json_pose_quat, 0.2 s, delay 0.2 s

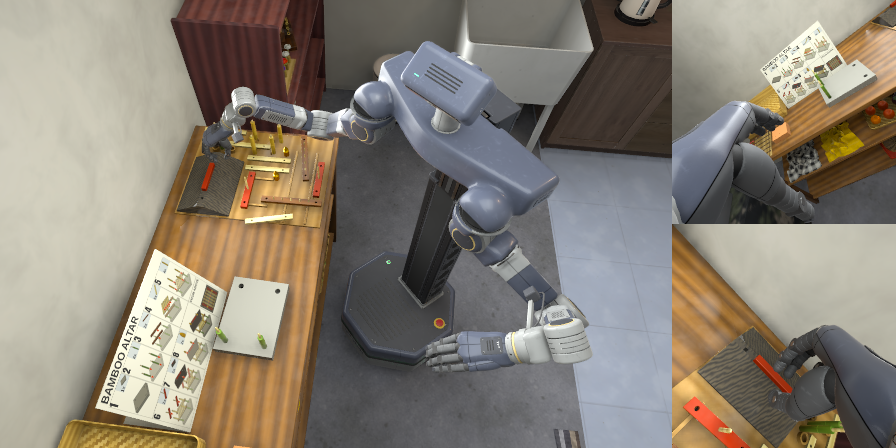R 448 -528 223, 0 0 -100, 90 -44 0, 21, tips 15 29 125, 23 65 126, 6 65 125, -10 40 66, -22 39 59. L 313 408 396, 19 -15 -97, -77 60 -24, 96, tips 15 12 123, 21 -106 124, 4 -106 125, -13 -107 122, -28 -104 102. Base. Camera 683 496 1374, -30 -44 -85, -83 56 0
{"right": {"position": [0.448, -0.528, 0.223], "rotation": [0.002, -0.848, -0.530, -0.001], "gripper": 0.021, "thumb": [0.015, 0.029, 0.125], "index": [0.023, 0.065, 0.126], "middle": [0.006, 0.065, 0.125], "ring": [-0.010, 0.040, 0.066], "little": [-0.022, 0.039, 0.059]}, "left": {"position": [0.313, 0.408, 0.396], "rotation": [0.052, -0.436, 0.892, -0.109], "gripper": 0.096, "thumb": [0.015, 0.012, 0.123], "index": [0.021, -0.106, 0.124], "middle": [0.004, -0.106, 0.125], "ring": [-0.013, -0.107, 0.122], "little": [-0.028, -0.104, 0.102]}, "base": [0.000, 0.000, 0.000]}

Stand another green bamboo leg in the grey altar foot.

{"right": {"position": [0.418, -0.630, 0.211], "rotation": [0.000, -0.848, -0.530, 0.000], "little": [-0.021, 0.039, 0.059]}, "left": {"position": [0.313, 0.408, 0.395]}}
